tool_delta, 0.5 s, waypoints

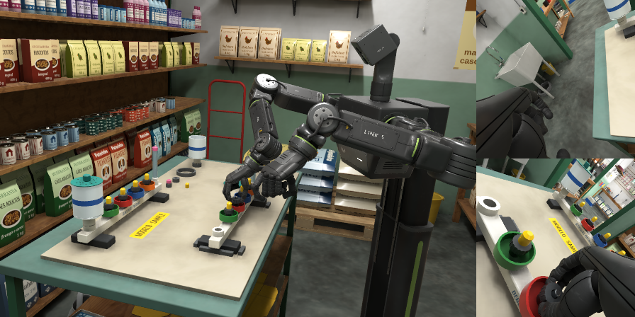R 17 496 1243, 0 100 0, -99 0 -13, 19, tips 13 21 105, 20 52 105, 4 53 106, -8 36 47, -18 35 43. L 95 335 843, 0 100 1, 91 -1 41, 28, tips 13 -11 90, 13 -68 92, 5 -37 62, -9 -34 55, -18 -33 50. Base. Camera 598, 1 28 96, 100 -5 0

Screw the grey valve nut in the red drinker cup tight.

R499498499499500606485t503522493i498489496m500487494r500500500l501499501 L500500500500500500501t499500500i500500500m500500500r500500500l500500499 B500500500
